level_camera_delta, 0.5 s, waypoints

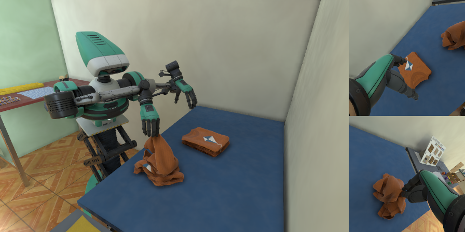R -85 405 703, 4 100 -9, 37 -10 -93, 0, tips 16 38 125, 22 51 126, 4 48 126, -12 47 122, -27 49 109. L 54 357 957, 0 100 0, -71 0 70, 96, tips 15 12 123, 21 -106 124, 4 -106 125, -12 -107 122, -28 -104 102. Base. Camera 585, 0 41 91, 100 -1 0

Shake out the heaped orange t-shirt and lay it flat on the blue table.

R503430484487490494500t507548470i495472485m501486492r500500500l500500500 L500500500
